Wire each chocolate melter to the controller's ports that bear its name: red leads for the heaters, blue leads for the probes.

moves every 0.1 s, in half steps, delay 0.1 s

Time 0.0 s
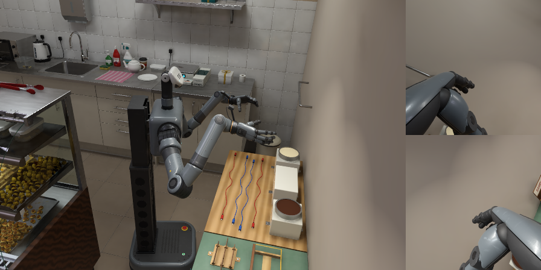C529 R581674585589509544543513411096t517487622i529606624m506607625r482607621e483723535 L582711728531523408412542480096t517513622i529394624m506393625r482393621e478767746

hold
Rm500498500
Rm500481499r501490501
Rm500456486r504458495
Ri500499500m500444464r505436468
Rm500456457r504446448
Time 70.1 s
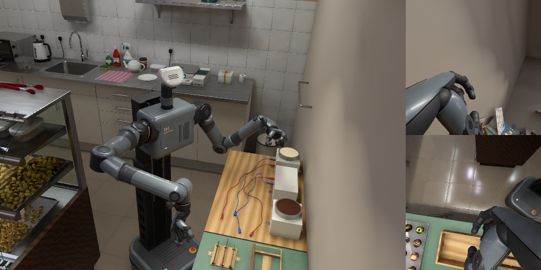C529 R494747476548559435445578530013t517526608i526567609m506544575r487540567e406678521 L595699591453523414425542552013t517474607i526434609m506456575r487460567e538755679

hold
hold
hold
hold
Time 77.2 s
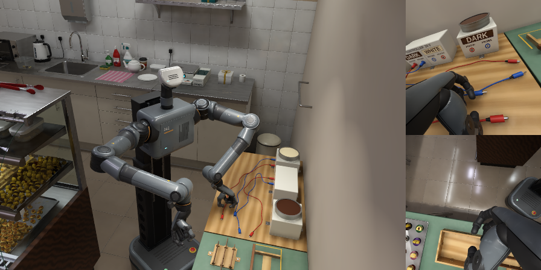C529 R494747476549559436444578529013t517526608i526567609m506544575r487540567e407679521 L542800586497597474401493485013t517474607i526434609m506456575r487460567e571697633

hold
hold
hold
hold
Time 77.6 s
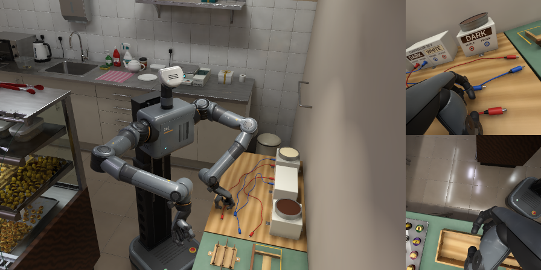C529 R495747476549559436444578529013t517526608i526567609m506544575r487540567e407679521 L541802587500597475401496485013t517474607i526434609m506456575r487460567e570698632

L498508496500502500500
L497518490
L497526488
L499530488
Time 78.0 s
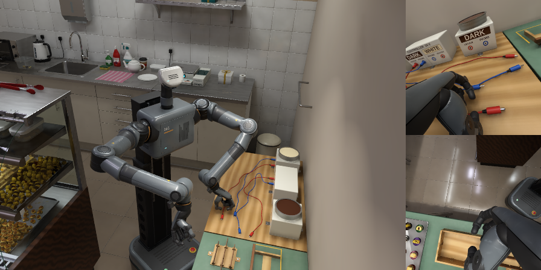C529 R495747477549559436444578529013t517526608i526567609m506544575r487540567e407679521 L541804585499597475401496486013t517474607i526434609m506456575r487460567e570699631

L499528492
L498524496
L500518498
L500512498
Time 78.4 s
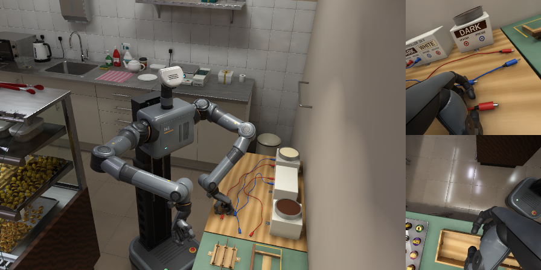C529 R495747476549559436444578529013t517526608i526567609m506544575r487540567e407679521 L540810583499597475401496486012t517474607i526434608m506456575r487460567e567704629

hold
hold
Lt500501502
Li500500502
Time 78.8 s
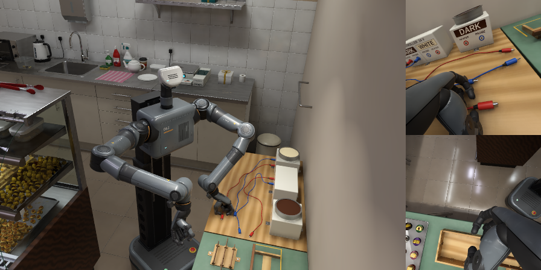C529 R494747477549559435444578529013t517526608i526567609m506544575r487540567e407679521 L540810583500597475401496486012t517473606i526433608m506456575r487460567e567704629

L500508500
L498502500500502500500
L498494498t499501502
L498494498
Lt500498500i500503500
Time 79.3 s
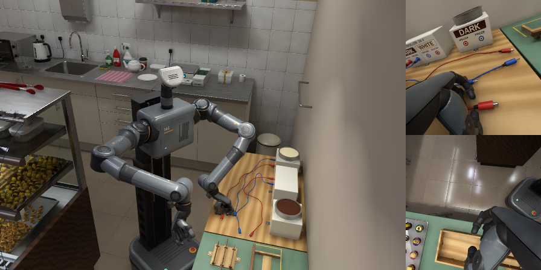C529 R495747476549559436444578529013t517526608i526567609m506544575r487540567e407679521 L540809583499597475401496486013t517474608i526433610m506456575r487460567e567703629

Lt500495499i499506499
Lt500495499
L500504500t500496499i499505499
L500508500i500503500
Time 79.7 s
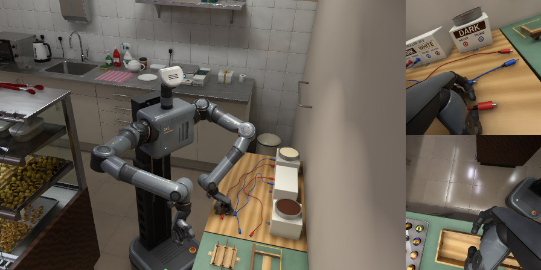C529 R494747476549559436444578529013t517526608i526567609m506544575r487540567e407679521 L540809583499597475401496487007t517471608i525438609m506456575r487460567e567703629

L500506498
L500504496t500499500
L499504494t500498500
L499504492t500501500i500502499m500500499
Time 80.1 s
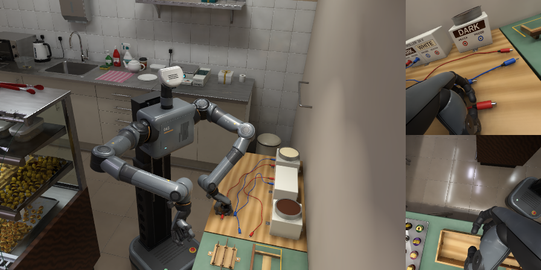C529 R494747476549559436444578529013t517526608i526567609m506544575r487540567e407679521 L540810583499597475401496486003t517468607i525441609m506456575r487460567e567704629

Lt501498499i500504498m500500497r500500498
Lt501496499i500505498r500500497
Lm500500497
Li500504499m500500497r500500497
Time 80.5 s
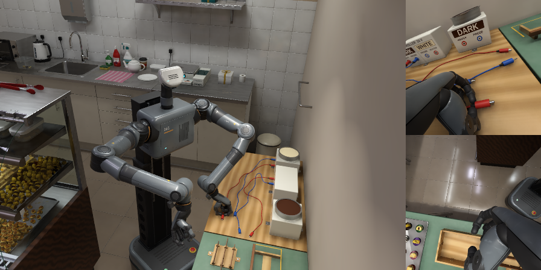C529 R495747476549559436444578529013t517526608i526567609m506544575r487540567e407679521 L540810582499597475401496486000t518466606i525445607m506456573r487460565e567704628

Lt500497500m500500497r500500497
Li499505499m500500497
Lt500496499m500500497r500500497
Lm500500497r500500497
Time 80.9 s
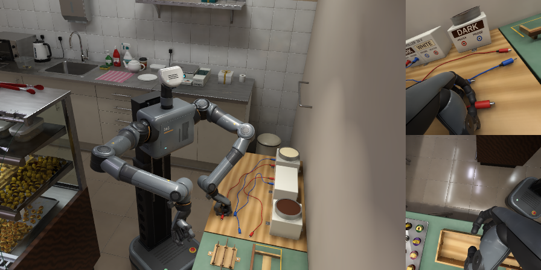C529 R495747477549559436444578529013t517526608i526567609m506544575r487540567e407679521 L539810582499597475401496487000t518465606i525446607m506456570r487460562e567704628

Lt501495499i500505498m500500497
Lm500500497r500499498
L500498502
L502490502500498502500m500499498r500499498
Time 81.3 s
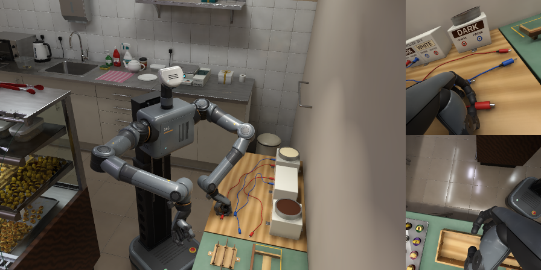C529 R495747476549559436444578529013t517526608i526567609m506544575r487540567e407679521 L540810582499597475401496486000t517464606i525447608m506456565r487460558e567704628

L508478505500492502500m500499498r500499499
L513466511498486504500t501498500i500503499m500499499r500499499
L520462520497476508500m500500501r500499501
L528466527495466510500m500501503r500500502
